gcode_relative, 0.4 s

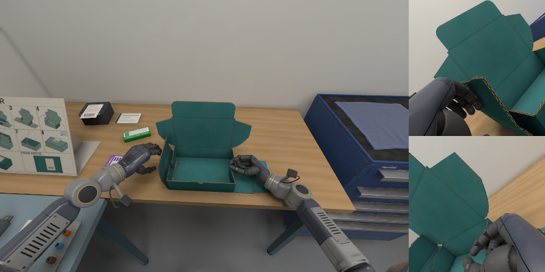R 487 -104 63, 4 100 -7, 100 -3 6, 0, tips 23 36 122, 18 56 123, 6 43 73, -10 40 64, -22 40 58. L 487 172 88, 50 -35 -79, -65 46 -61, 39, tips 15 -20 124, 21 -73 126, 4 -74 126, -13 -74 122, -27 -77 109. Base. Camera 108 1 587, 72 0 -70, -1 -100 0

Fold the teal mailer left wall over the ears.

T1 G91 G1 X0.0 Y0.4 Z0.1 A0.0 B0.0 C0.0 S15.9
T2 G91 G1 X16.5 Y-32.7 Z-14.9 A-1.0 B-0.9 C-3.0 S39.6
T2 M100 (index) 0.5 -1.2 0.0
M100 (base) 0.1 0.0 0.1
